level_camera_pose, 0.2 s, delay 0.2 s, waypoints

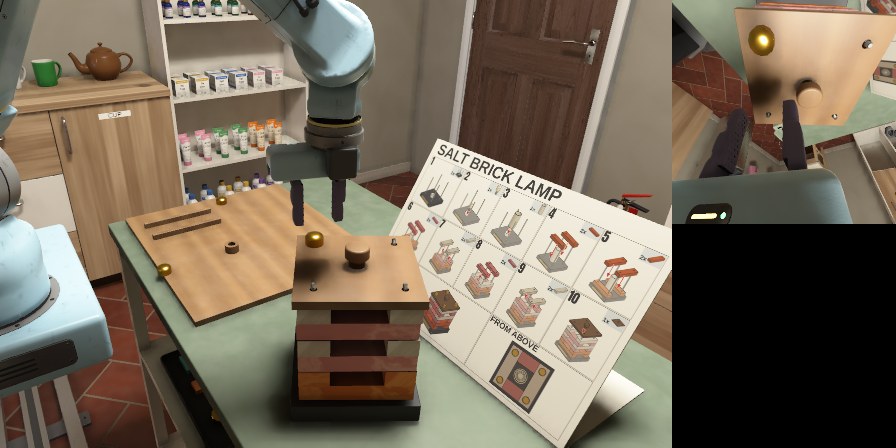R 1 282 581, 0 100 0, 96 0 27, 38. Base. Camera 544, 1 46 89, 100 -2 0
R500570395500600500596500527038 B500500500

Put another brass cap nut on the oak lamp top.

R482574410500600500594501533038
